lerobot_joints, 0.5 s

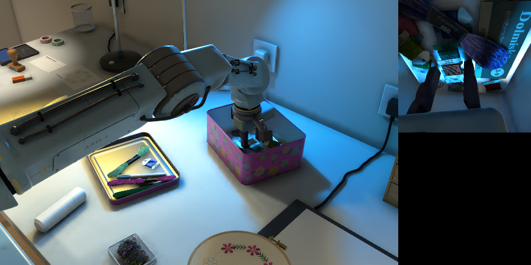R joints 6 81 30 44 -54 69 -83, 768 52 20, 5 1 -100, -99 14 -5, 38. Torso joints 532. Camera 68 -512 684, 56 59 -58, 72 -70 -2
{"j1.pos": 5.5, "j2.pos": 80.7, "j3.pos": 30.1, "j4.pos": 43.6, "j5.pos": -53.8, "j6.pos": 69.4, "j7.pos": -83.1, "grip.pos": 52, "t1.pos": 532.4}

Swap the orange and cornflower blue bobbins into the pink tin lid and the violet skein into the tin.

{"j1.pos": 5.5, "j2.pos": 80.7, "j3.pos": 30.1, "j4.pos": 43.6, "j5.pos": -53.8, "j6.pos": 69.4, "j7.pos": -83.2, "grip.pos": 27, "t1.pos": 532.4}
